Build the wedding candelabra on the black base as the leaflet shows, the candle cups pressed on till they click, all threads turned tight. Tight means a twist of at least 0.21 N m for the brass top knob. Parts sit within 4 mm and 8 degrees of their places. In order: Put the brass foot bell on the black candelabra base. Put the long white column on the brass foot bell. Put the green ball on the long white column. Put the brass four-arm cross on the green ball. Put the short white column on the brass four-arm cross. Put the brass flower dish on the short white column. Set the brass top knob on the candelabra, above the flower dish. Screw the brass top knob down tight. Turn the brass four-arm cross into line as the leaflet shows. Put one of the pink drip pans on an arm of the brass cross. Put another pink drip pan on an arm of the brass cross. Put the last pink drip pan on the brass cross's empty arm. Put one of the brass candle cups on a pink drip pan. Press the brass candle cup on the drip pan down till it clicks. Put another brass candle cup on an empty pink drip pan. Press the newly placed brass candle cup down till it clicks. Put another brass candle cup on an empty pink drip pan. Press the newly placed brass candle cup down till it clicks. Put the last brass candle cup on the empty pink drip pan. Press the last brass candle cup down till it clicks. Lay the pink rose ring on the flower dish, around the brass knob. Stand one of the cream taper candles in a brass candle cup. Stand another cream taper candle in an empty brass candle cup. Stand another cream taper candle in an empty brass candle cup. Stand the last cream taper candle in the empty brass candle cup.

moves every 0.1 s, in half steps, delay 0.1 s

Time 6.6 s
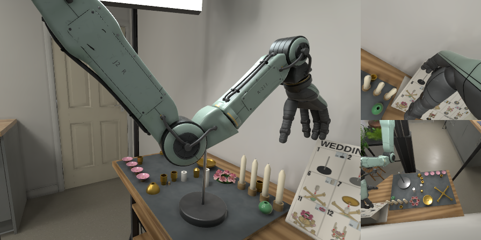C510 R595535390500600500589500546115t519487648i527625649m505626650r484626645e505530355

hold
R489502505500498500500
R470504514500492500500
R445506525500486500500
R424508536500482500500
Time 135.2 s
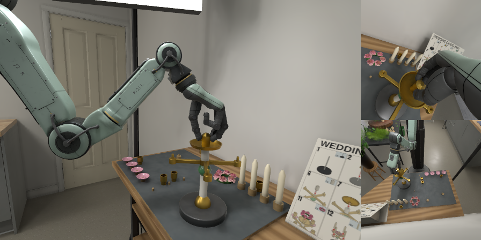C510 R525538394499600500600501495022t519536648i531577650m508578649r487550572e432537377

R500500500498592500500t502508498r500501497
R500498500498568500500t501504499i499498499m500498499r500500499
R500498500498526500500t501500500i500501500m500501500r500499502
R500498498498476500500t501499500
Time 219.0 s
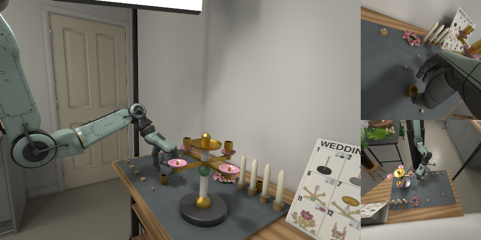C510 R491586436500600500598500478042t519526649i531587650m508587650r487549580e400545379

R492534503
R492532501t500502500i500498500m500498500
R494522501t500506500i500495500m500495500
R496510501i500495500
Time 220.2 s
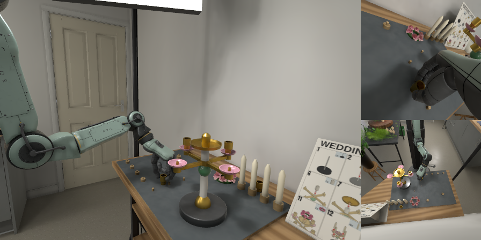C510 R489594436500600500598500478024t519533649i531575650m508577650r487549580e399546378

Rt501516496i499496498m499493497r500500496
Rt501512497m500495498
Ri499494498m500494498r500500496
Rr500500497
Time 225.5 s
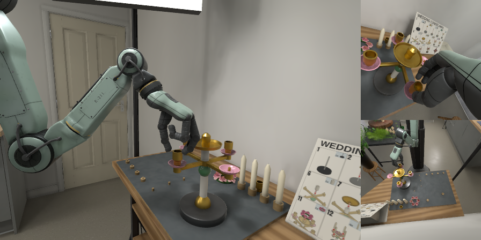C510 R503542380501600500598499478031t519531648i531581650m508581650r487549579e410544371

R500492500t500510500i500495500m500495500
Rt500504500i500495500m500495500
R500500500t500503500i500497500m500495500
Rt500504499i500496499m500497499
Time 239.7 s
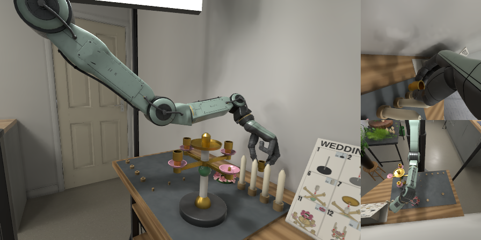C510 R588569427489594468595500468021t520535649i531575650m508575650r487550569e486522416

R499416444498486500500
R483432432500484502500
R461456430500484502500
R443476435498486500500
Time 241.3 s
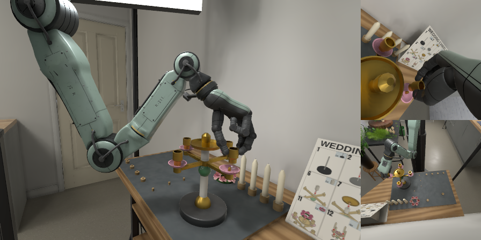C510 R541541374505594466599499513021t520535649i531575650m508575650r487551567e451550385

R500500498498500502500m500490496r500501500
R502500500
hold
R500506500
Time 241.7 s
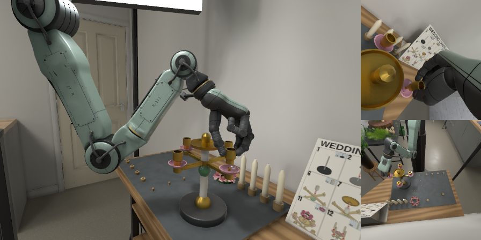C510 R539541373505594466599500513021t520535649i531575650m509575650r487552567e451551384

R502516502
R502524502
R500524500
R500516500
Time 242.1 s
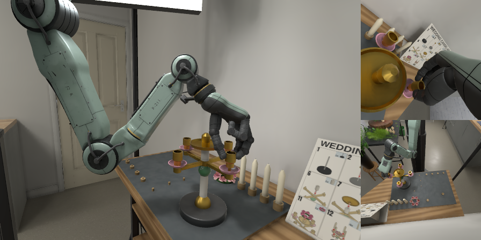C510 R540545373504594466599500513021t520535649i531575650m509575650r487552567e448551385

hold
R498502500
hold
Rt501514496
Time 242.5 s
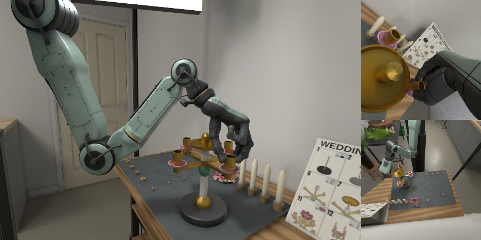C510 R539547373505594466599500513021t520535649i531575650m509575650r487552567e447552385

Rt500507498i499498499m499495498
Rt500499500i500501500m500500501
Rm500501500
Ri500501500
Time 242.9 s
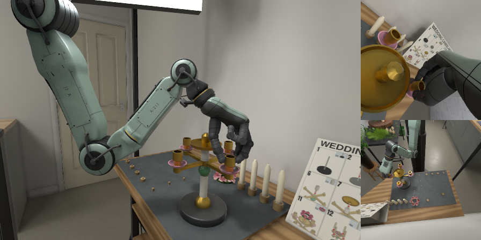C510 R539547373505594466599500513023t520533649i531576650m508576651r487552567e447552385

Rt500499500i500501500m500501499
Ri500502500m500502500
Rt500496500i500505500m500505500
Ri500504500
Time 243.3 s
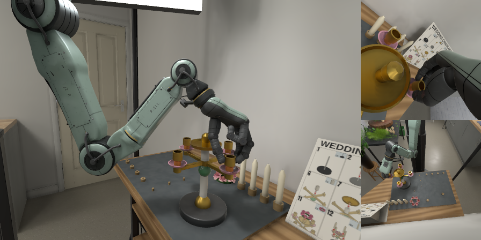C510 R539547373504594466599500513026t520532649i531577650m508578650r487552567e446552385

Rt500498500m500504500r500499503
Rr500497507
Rt500501500r500497508
Ri500501500m500500499r500498508
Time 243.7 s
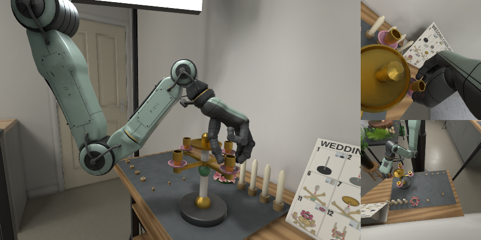C510 R539547373504594466599500513033t519530649i531581650m508582650r487549572e446552385

hold
Rr500500504
R502494500
R500486500
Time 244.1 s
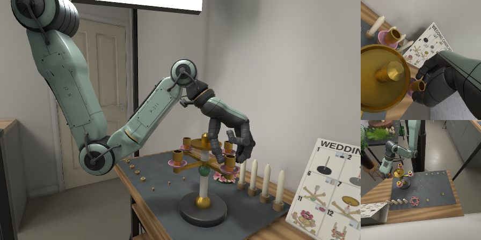C510 R539547373504594466599500513033t519530649i531582650m508582649r487548579e446552385

R500476500502500500500t500504500i500497500m500497500
R500468500t500508500i500494500m500494500
R500472498506500501500i500491500m500491500
R499486496515500504500i500496500m500496500
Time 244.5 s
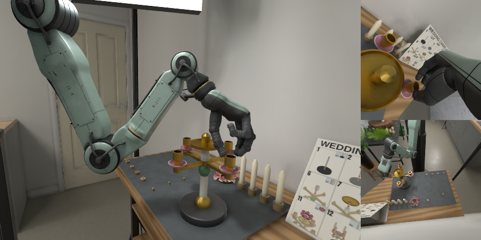C510 R539541373505594467599499513023t520536649i531578650m508578649r487548580e450551384

R499494496519500504500t500504500i499496500m500496500
R499498496519500504500t500505499
R498500496519500504500t502520493i498490497m499490496r500500497
R499498496520500501500t500501500i500498500m500498500r500500501
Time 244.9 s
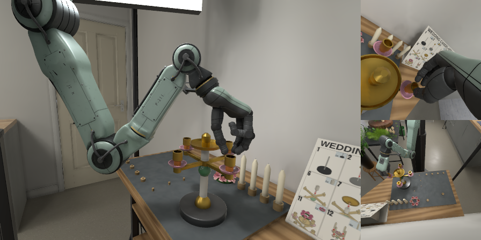C510 R539540372502598480599501513012t520542648i530572650m508573649r487548580e454549381

R499498496520500501500t501508498i500496499m500496499r500500499
R499498494519500504500t502517493i499491497m499492497r500501497
R499500496517500504500t500499500i500500501m500500501r500500501
R500500498514500502500t499488504i501505502m500505503
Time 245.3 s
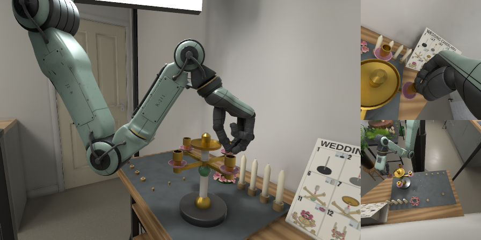C510 R539540372500600495599501513000t521555644i530566648m507565647r487549577e455548377

R498506498t499487504
R498514500
R500520500
R502520500
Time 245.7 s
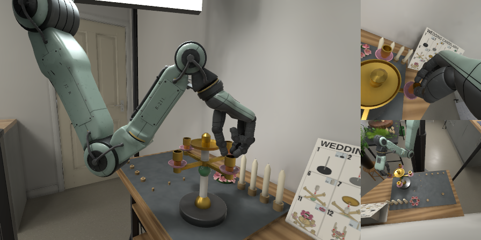C510 R539542372500600500599500513010t520542648i531571650m508570650r487548580e455549376

R500526500
R500532502502500502500m501503502
R498536502
R498540502m501505503
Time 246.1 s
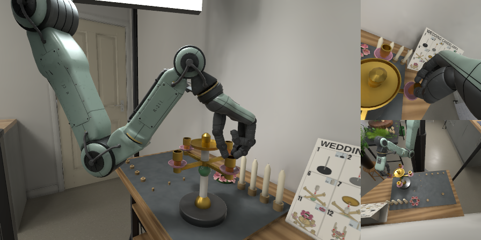C510 R539543372502600500599498514010t519541648i531571650m508568647r487548580e453549376

R500542502m501505504
Rt500504499i499497499m500503502r500500499
Rt501505499m500502502r500500497
hold
Rr500500497
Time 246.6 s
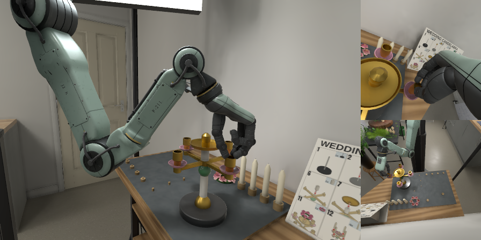C510 R539543372502600499599498513008t519543648i531571650m508569646r487548578e453549376

R500538502
R500528502t501501500i500500499m500503503
R498514500t500494501i500505500m500508503r500500502
R498502500t500489501i500510500m501511503r500500503
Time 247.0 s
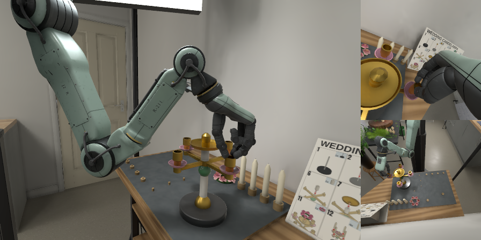C510 R539543372501600500599499514009t519542648i531571649m508569647r487548576e453549376

R498492500t500488501i500509501m501512503r500500503
Rt500491501m501513504
Rt500497500m500507502
R500506500m500501500
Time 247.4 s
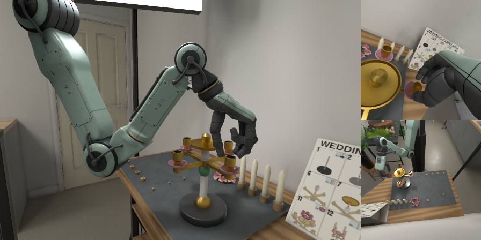C510 R539542372500600500599500513032t519530649i531581650m509583650r487548579e454549376

R500512500t500501500m500498500
R500518500
R502518500t500502500i500498500m500498500
R502512500t500505500i500494500m500496500
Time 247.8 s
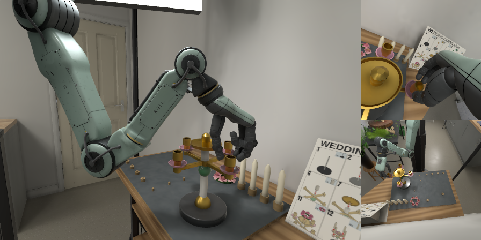C510 R539545372500600500599500513031t519531649i531581650m508582650r487548579e452549376

R502506502t500505500m500494500
R500502500t500505500i500494500m500494500
Rt500501499i500498499m500499499
Rt501505499i500497499m500498499r500500499
R500500500t501508498i499496499m499496498r500500497
R500496500t501509498i499496499r500500496
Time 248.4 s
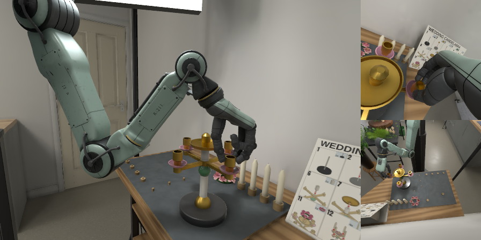C510 R539546372500600500599500513023t519535649i531575650m508578650r487548579e451550377

R498490500t501507499
Rt501507498r500500497
Rt500508498i499495498r500500497
Rm500496498r500500497
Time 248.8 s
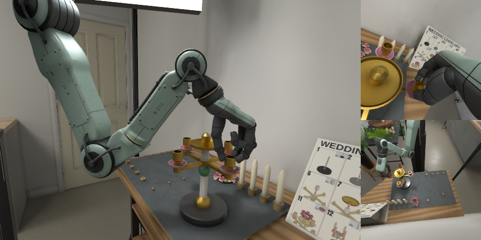C510 R539545372500600500599500513022t520536649i531575650m508577650r487548575e452550376

Rt500509497r500501497
Rt500507498
Rt500503500i500498500m500499500r500500501
Rt500499500i500501500m500501500
R498498500
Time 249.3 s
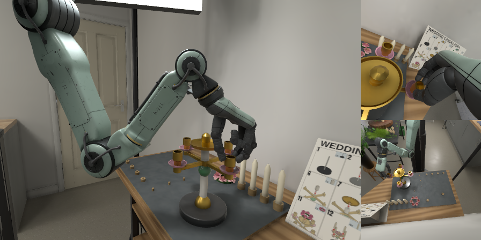C510 R539545372500600500599500513022t519535649i531575650m507577650r487549571e452550376

Rt500499500i500501500m500501500
Rt500499500i500501500m500501500
R500504500t500497500i500503500m500503500
Rt500496500i500506500m500506500r500500502
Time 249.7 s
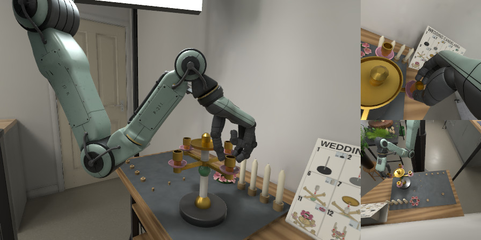C510 R539545372500600500599500513026t519534649i531577650m507579650r487549573e452550376

Ri500505500m500504500r500500504
Rr500500505
Rm501499500r500500504
R500498498r500500503
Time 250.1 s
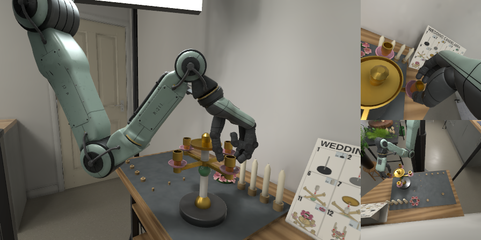C510 R539545372500600500599500513034t519530649i531583650m508584650r487549577e452550376

R502490482
R505480463
R510472468
R515466488
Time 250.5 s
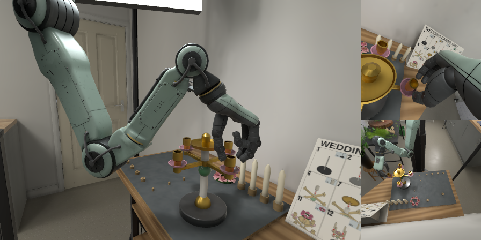C510 R540542367500600500599500513034t519530649i531583650m508583650r487549580e454549374

R516470534
R518478580
R517484605
R516488609500498500500
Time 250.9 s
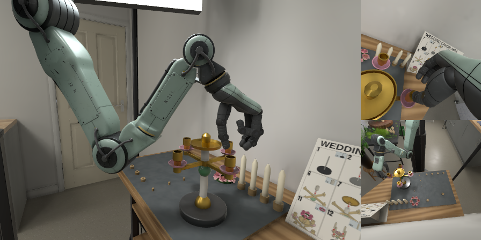C510 R544537377499600500599500513034t519530649i531583650m508583650r487549580e460546376

R513492605500494500500
R513496603500492500500
R513504603500490500500
R511516603502490500500
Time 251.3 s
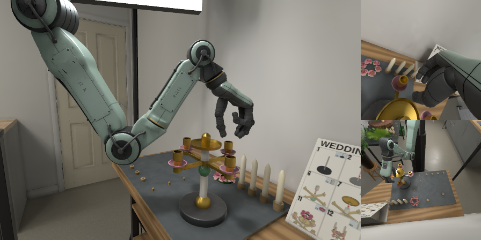C510 R547535401499600499598501518034t519530649i531583650m508583650r487549580e464544387

R504534598502488500500
R501554587502488500500
R497572571502488498500
R491584558502488498500
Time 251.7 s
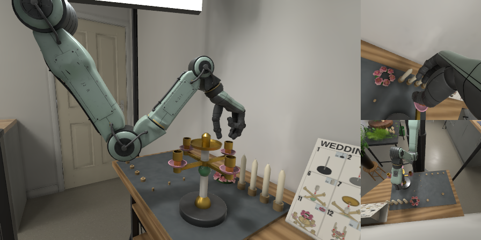C510 R548544422499600500596501526034t519530649i531583650m508583650r487549580e461545395

R488592552502488500500
R490594548502486500500
R490596546502486498500
R489594544502488498500
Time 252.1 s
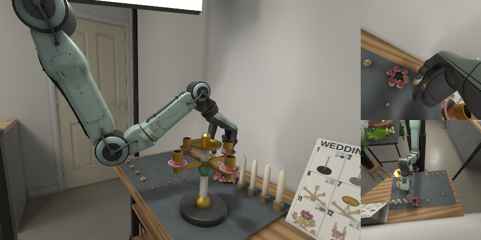C510 R546564433499600500593501536034t519530649i531583650m508583650r487549580e451550396

R490576535500492500500
R493554525500494500500
R496530513502496498500
hold
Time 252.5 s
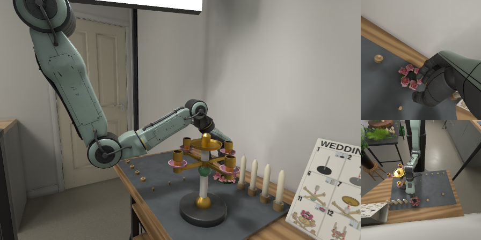C510 R544579441499600499591501541034t519530649i531583650m508583650r487549580e445552396

hold
hold
hold
hold
R500498500
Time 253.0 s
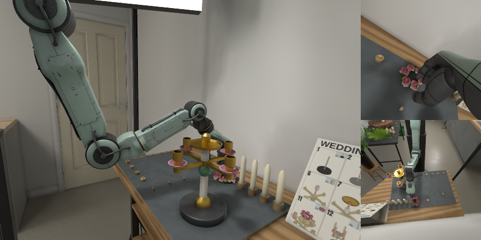C510 R544580441500600500591500542034t519530649i531583650m508583650r487549580e443552395

R500486500e502486500
R500468500e502468500
R500454500e502458502
R500448500e504456501
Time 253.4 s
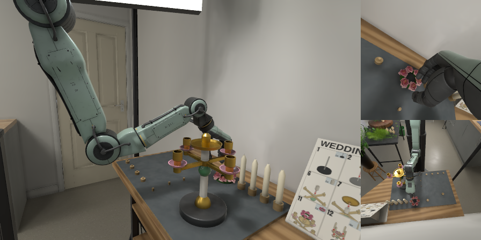C510 R544575441500600500591500542034t519530649i531583650m508583650r487549580e444549395

R500452500e504458501
R500460500e502460500
R500464500e500460500
R500464500e500460500
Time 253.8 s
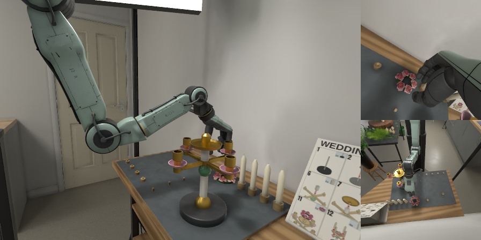C510 R544564441500600500591500542034t519530649i531583650m508583650r487549580e444540396

R500470500e498460498
Re498476498
hold
hold
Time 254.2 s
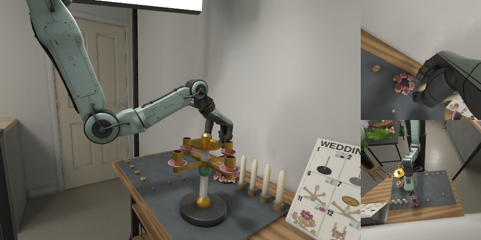C510 R544560441500600500591500542034t519530649i531583650m508583650r487549580e444532395

hold
hold
hold
B494500500
B487500500
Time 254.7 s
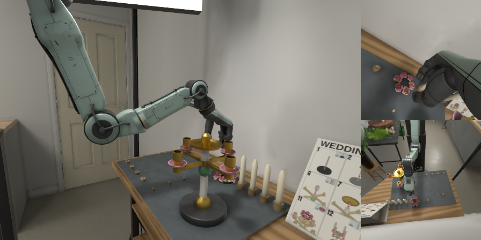C510 R544560441500600500591500542034t519530649i531583650m508583650r487549580e444532395

B484500500
B490500500
hold
hold
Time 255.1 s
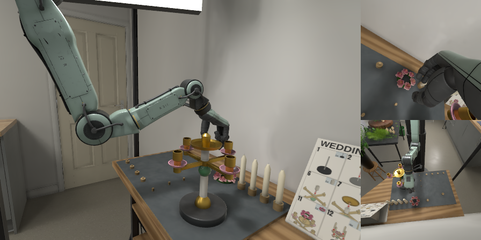C510 R539559437500600500591500542034t519530649i531583650m508583650r487549580e439532393

hold
hold
hold
hold
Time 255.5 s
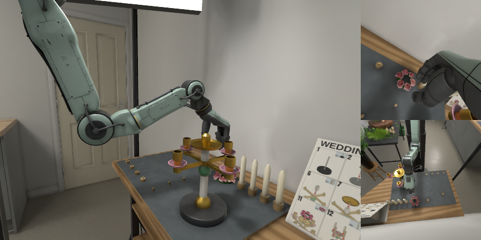C510 R541560438499600500591501542034t519530649i531583650m508583650r487549580e439532393

hold
hold
R504504503t500499500i500501500m500501500
R505506505498498498500t500495500i500504500m500505500
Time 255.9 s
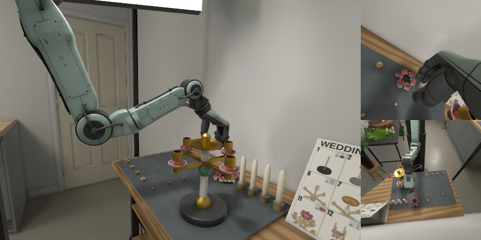C510 R540560438500600500591500542034t519530649i531583650m508583650r487549580e439532393

R505508507t500492500i500507500m500508500
R507510509496498499500t500490500i500510500m500510500
R512516513496498497500t500489500i500511500m500511500
R514520514496498497500t500489500i500511500m500511500
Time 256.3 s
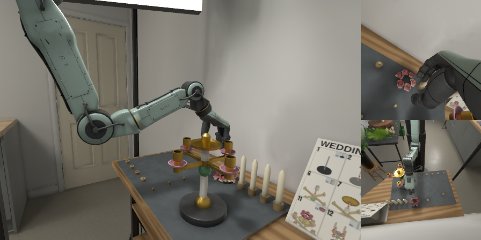C510 R541561439501600498590500543048t519523649i531590650m509590650r487549580e440532394

R516520516494496497500t500488500i500511500m500511500
R516520518494496497500t500488500i500511500m500511500
R518522518493496495500t501488500i500511500m500511500
R518524518493496495500t501489500i500511500m500511500
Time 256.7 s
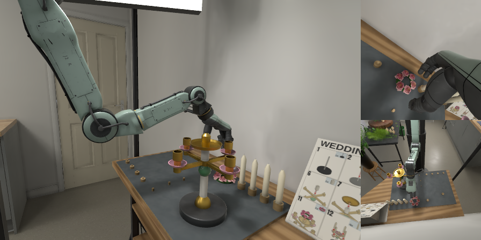C510 R545566443503600493589500545077t519508649i531604650m509604650r487549580e442531396

R516524518494496497500t500489500i500510500m500511500
R516524518493496495500i500507500
R518524518493496495500
R518524518493496495500
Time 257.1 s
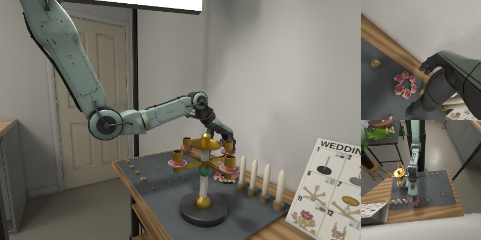C510 R549572447506599488588500548104t519494649i531618650m509618650r487549580e445530398

R517522520495496495500
R517522520494496497500
R518524518494496497500
R518524518493496495500
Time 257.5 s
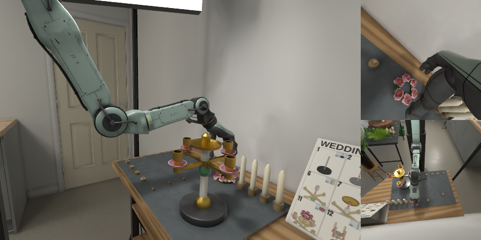C510 R553577450509598483586501551106t519494649i531619650m509619650r487549580e448528401

R516526514495496495500
R513528510496498497500
R511526505498498498500
R508524503498498498500
